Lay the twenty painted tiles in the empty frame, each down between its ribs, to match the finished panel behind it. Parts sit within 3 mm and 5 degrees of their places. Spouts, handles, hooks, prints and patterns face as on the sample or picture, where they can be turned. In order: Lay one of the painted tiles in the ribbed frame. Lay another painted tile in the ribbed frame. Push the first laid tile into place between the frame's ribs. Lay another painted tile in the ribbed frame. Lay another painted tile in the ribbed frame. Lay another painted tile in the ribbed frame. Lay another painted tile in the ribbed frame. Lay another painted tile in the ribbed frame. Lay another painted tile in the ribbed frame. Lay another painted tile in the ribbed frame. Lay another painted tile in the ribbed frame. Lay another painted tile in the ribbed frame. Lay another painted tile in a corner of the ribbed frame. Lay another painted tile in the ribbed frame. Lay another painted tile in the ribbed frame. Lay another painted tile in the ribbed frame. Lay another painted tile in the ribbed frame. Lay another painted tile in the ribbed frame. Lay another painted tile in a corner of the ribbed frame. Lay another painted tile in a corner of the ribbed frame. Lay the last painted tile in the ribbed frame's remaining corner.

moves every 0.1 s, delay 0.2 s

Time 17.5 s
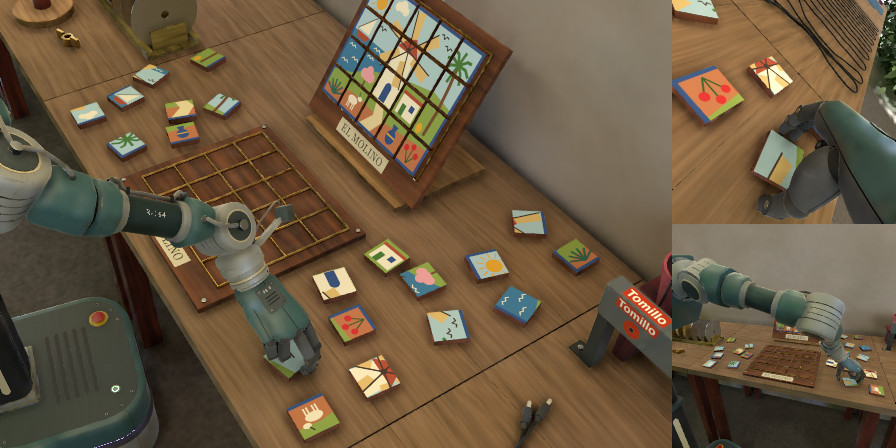C545 R483753433500600499573499431074t515502624i524591625m506591625r490540566l479539560e404654423

R499500501
R499502501
hold
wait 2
R498500500
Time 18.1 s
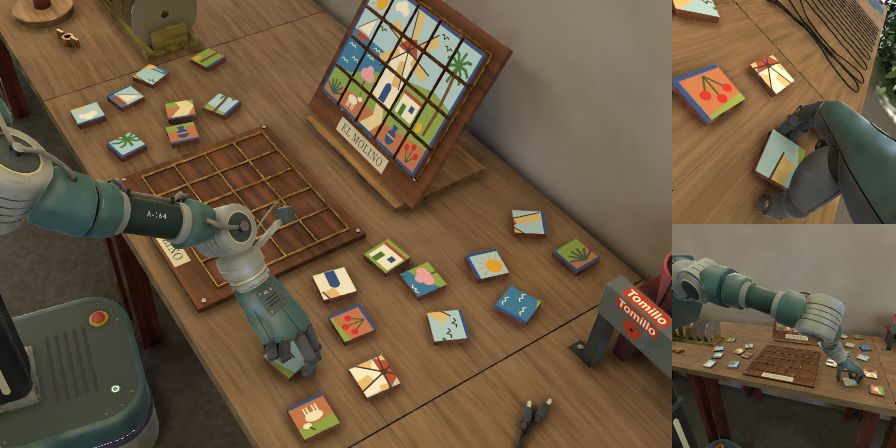C545 R483754433500600499573499431074t515502624i524591625m506591625r490540566l479539560e404655423

R499502500
hold
R499500501
hold
hold
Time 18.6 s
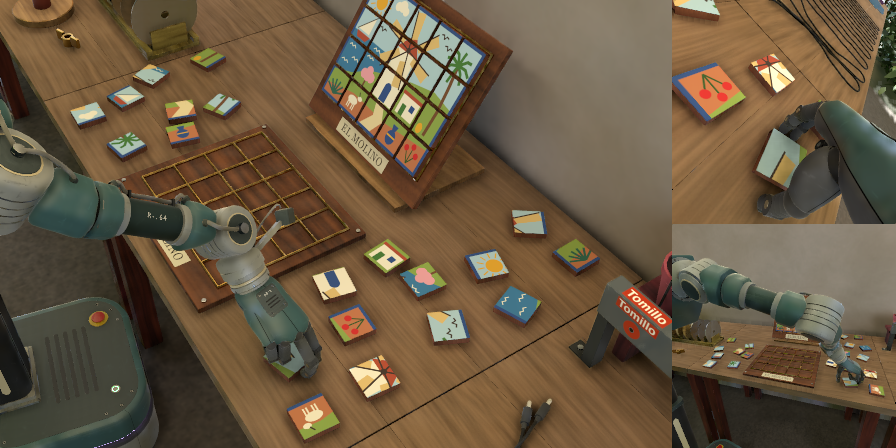C545 R484754433500600499573499431074t515502624i524591625m506591625r490540566l479539560e404656423

hold
R498501501
R499502501
hold
R499500500
hold
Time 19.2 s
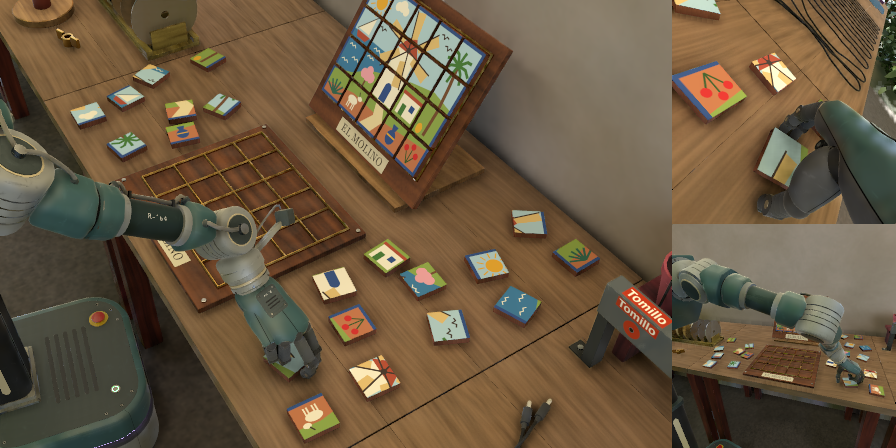C545 R484755433501600499573499431074t515502624i524591625m506591625r490540566l479539560e404656423

hold
Rt500507500i500494500m500494500
Rt500513500i500488500m500489500
Rt500513500i500487500m500488500
Rt500502500i500499500m500500501
Rt500506500i499499500m500499500r500500499l500500499
Rt501511500i499497500m500498500r500500497l501500497
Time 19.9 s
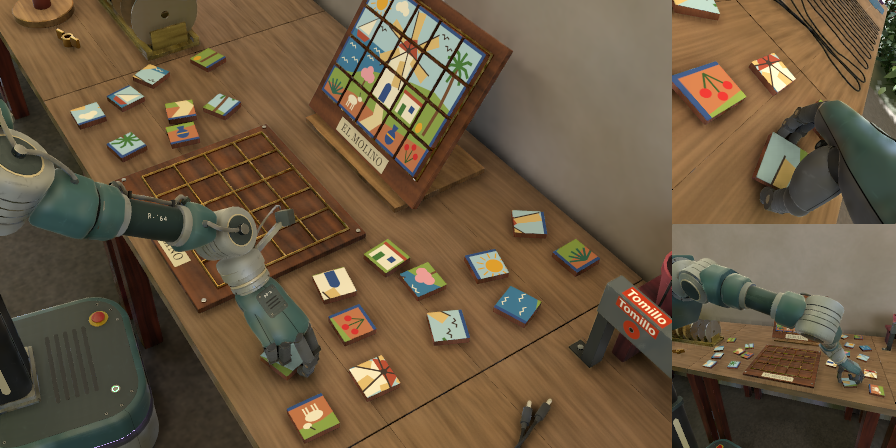C545 R483755433500600499573499431055t515511624i524580625m506582625r490540566l479539560e404656423

R499500501t501514499i499494500m500495499
Rr500500497l501501497
Rt501513498i500493499m500493499r500500497l501500497
Ri500492499r500500497
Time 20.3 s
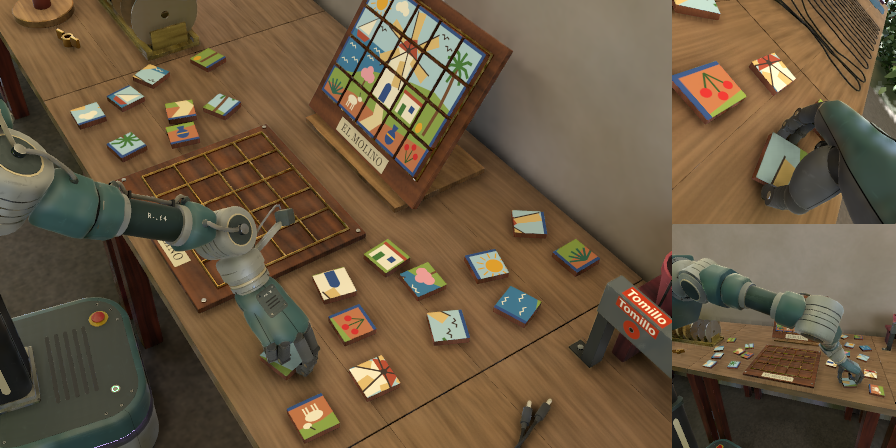C545 R483755433500600500573499431053t515513624i523581626m506582625r490540563l479539557e404656423

Rm500493499r500500497l500500498
Rt501514498r500500497l500500498
R498493501
R498481501r500501497l500501498
R498469506
